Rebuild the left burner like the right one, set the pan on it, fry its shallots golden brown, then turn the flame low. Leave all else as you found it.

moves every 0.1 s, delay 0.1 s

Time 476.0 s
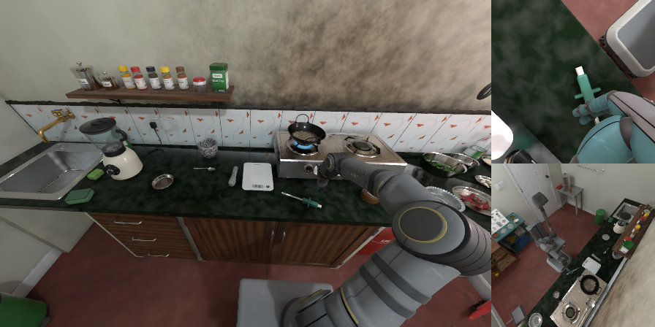C541 R584633381505547588497588453081t513489603i518589604m503589605e577561279 E503541

hold
hold
hold
hold
hold
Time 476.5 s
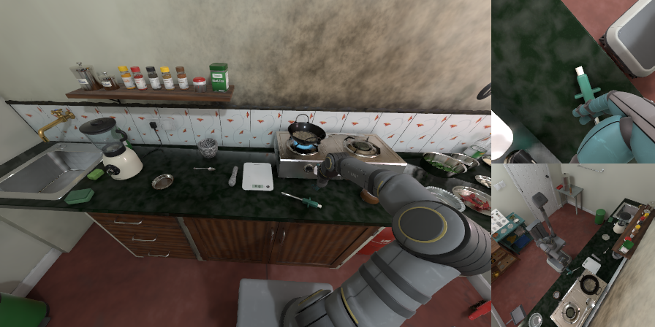C541 R584633381505547588497588453081t513489603i518589604m503589605e577561279 E503541

hold
hold
hold
hold
hold
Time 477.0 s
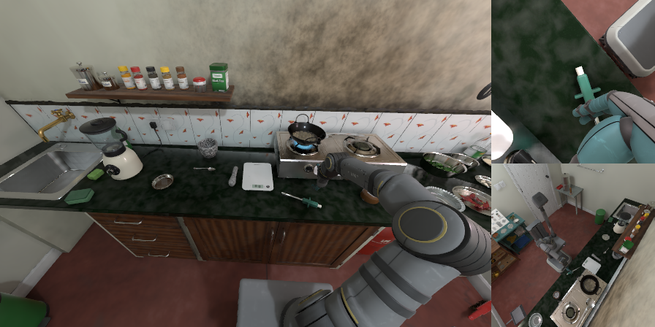C541 R584633381505547588497588453081t513489603i518589604m503589605e577561279 E503541

hold
hold
hold
hold
hold
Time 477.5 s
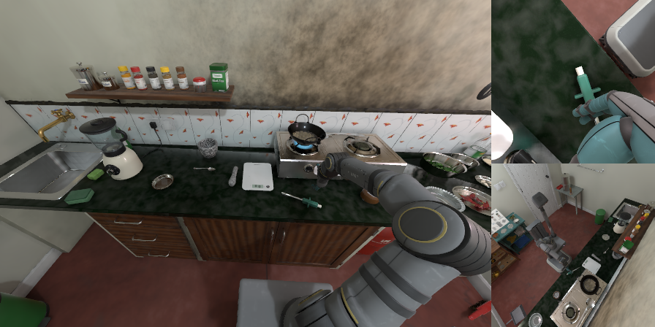C541 R584633381505547588497588453081t513489603i518589604m503589605e577561279 E503541

hold
hold
hold
hold
hold
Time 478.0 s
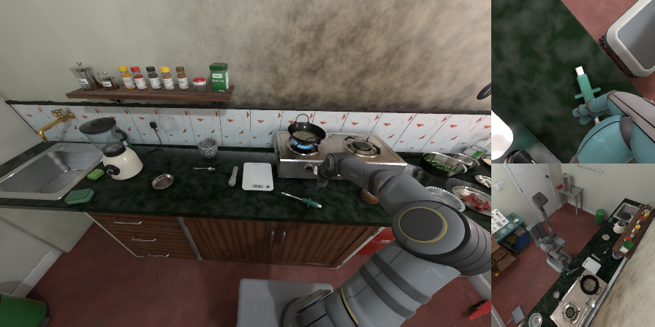C541 R584633381505547588497588453081t513489603i518589604m503589605e577561279 E503541

hold
hold
hold
hold
hold
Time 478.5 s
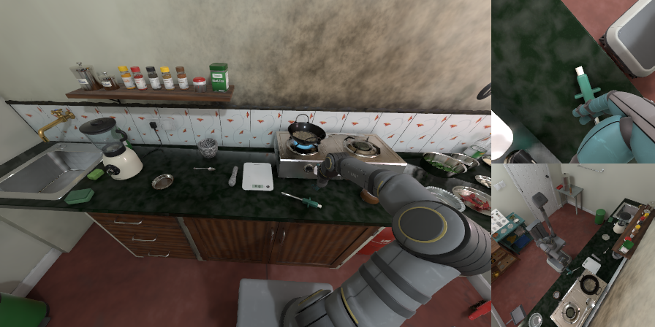C541 R584633381505547588497588453081t513489603i518589604m503589605e577561279 E503541

hold
hold
hold
hold
hold
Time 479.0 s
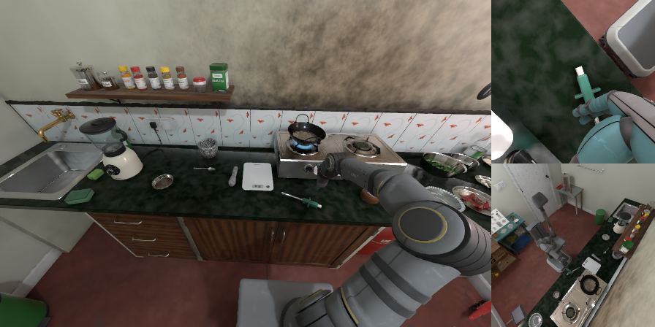C541 R584633381505547588497588453081t513489603i518589604m503589605e577561279 E503541

hold
hold
hold
hold
hold
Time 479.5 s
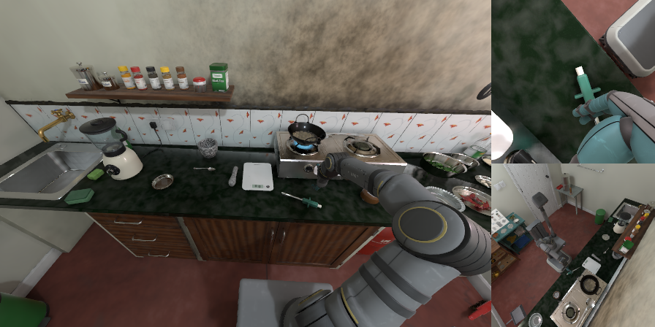C541 R584633381505547588497588453081t513489603i518589604m503589605e577561279 E503541

hold
hold
hold
hold
hold
